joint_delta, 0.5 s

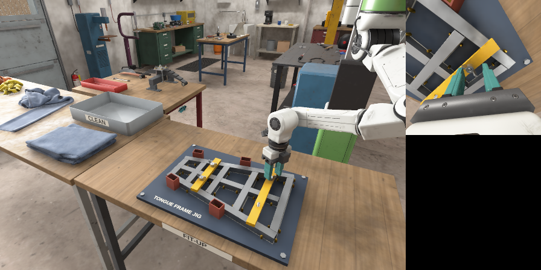R joints -22 78 126 131 124 73 4, 616 -209 80, 0 0 -100, -85 53 0, 42. Torso joints 539. Base. Camera 1355 -93 658, -75 -43 -50, -49 87 -1

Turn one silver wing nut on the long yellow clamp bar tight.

R502473518543541533409499 B500500500
